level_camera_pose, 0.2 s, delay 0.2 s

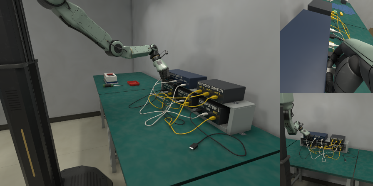R 204 265 1160, 34 94 7, 10 4 -99, 0, tips 17 45 126, 25 71 130, 8 54 75, -13 51 67. Base. Camera 1211, -1 30 95, 100 2 0
R551566540534594507510504401000t500500500i500500500m500500500r500500500 B500500500

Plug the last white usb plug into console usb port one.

R552566541534594508511504401000t509522487i505476485m500499501
